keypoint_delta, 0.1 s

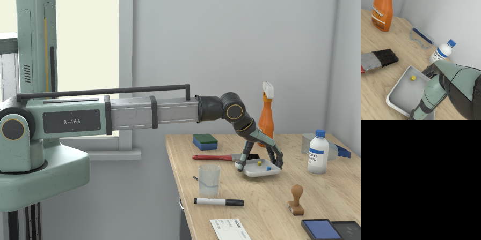R 260 626 1758, 1 100 0, 92 -1 38, 96, tips 15 -15 122, 21 108 123, 4 107 124, -13 106 121. Camera 655, 1 27 96, 100 -3 0

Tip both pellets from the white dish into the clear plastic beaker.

R488450484500495485489505487t500525505i500487504m500495501r501495501
